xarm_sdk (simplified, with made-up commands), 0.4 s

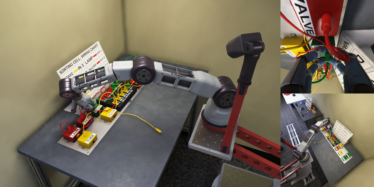R 987 211 70, -1 -54 -84, 100 0 -1, 4, tips 18 -10 146, 18 10 147, -18 12 147, -18 -12 147. Base. Camera 270 1027 930, 35 -72 -60, -91 -42 -2
arm.set_servo_cartesian([987.0, 210.5, 70.3, -179.1, 32.6, 90.3])
arm.set_gripper_position(29)
arm.move_thumb(17.7, -10.4, 145.8)
arm.move_index(18.4, 9.9, 146.9)
arm.move_middle(-18.4, 12.2, 146.9)
arm.move_ring(-18.4, -12.0, 146.9)
base.move(0.0, 0.0, 0.0)

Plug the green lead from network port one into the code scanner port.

arm.set_servo_cartesian([986.2, 210.8, 72.1, -179.2, 16.1, 89.8])
arm.set_gripper_position(32)
arm.move_thumb(18.7, -10.9, 146.8)
arm.move_index(18.4, 10.0, 146.8)
arm.move_middle(-18.4, -16.8, 130.9)
arm.move_ring(-18.4, 16.0, 131.9)
base.move(0.0, 0.1, 0.0)
